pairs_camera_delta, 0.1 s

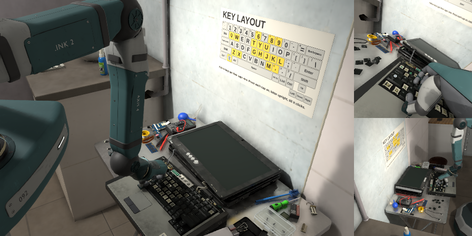R -81 214 952, -14 71 69, 81 -32 50, 17, tips 18 24 107, 17 70 107, 6 43 72. Base. Camera 695, 0 -86 -51

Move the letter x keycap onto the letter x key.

position x=+0 y=+1 z=+0 rotation rx=+0.0 ry=+0.1 rz=+0.0 grip=+5 thumb thumb_x=-1 thumb_y=-3 thumb_z=+0 index index_x=+0 index_y=+2 index_z=+0 middle middle_x=+0 middle_y=+0 middle_z=+1 | base forward=+0 left=+0 turn_left=+0.0
